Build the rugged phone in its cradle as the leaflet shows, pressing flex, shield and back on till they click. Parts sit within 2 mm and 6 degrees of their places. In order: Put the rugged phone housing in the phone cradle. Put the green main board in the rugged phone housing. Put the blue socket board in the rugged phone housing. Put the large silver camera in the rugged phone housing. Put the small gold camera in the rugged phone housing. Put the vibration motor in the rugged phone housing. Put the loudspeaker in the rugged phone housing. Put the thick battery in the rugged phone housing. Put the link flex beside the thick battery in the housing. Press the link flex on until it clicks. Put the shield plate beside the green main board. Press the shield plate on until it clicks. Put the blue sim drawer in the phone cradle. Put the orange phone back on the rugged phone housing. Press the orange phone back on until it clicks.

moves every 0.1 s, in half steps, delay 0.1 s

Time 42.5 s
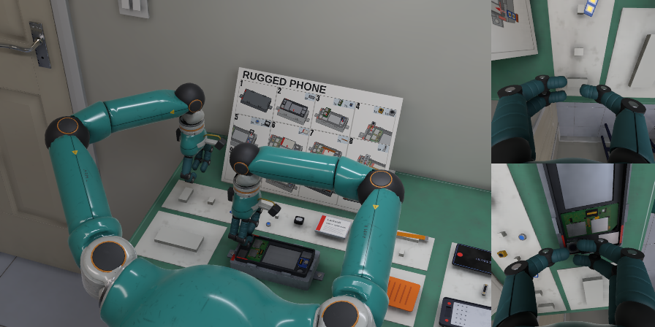C540 R491824569499600500455499411007t500486630i512513631m488507630e560762538 L459815616500600502463502407017t500518629i512484631m488484630e397752573

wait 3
Rt500501500i500497499
Rt500500499i500499500
Rt500498500i500502500m500502500
Rt500497500i500503500m500503500
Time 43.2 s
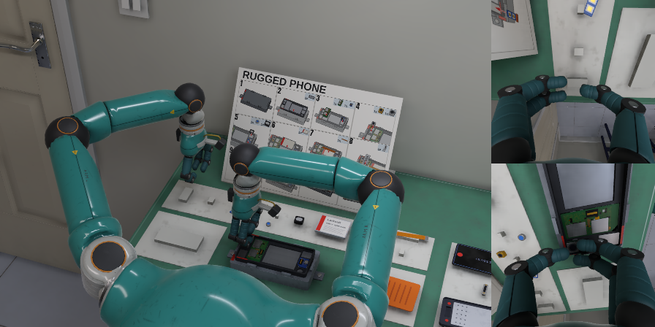C540 R491824569499600500456499410007t500486630i512513631m488507630e560763538 L459815616500600502463502407017t500518629i512484631m488484630e397752573

Rt500495500i500505500m500506500
Rm500509501
Rt500498500
hold
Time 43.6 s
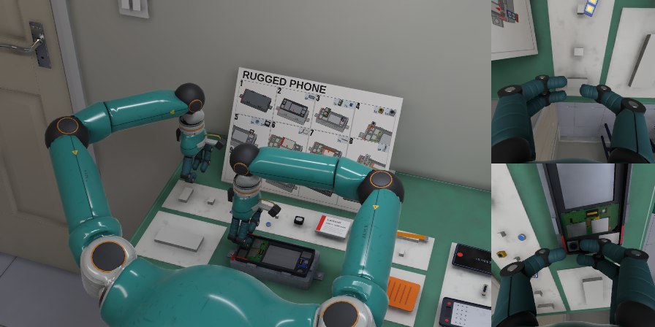C540 R491824569499600500456499410017t500482630i512517631m488513630e560763538 L459815616500600502463502407017t500518629i512484631m488484630e397752573

Ri500500499
hold
R500494500
R500482500
R500480500
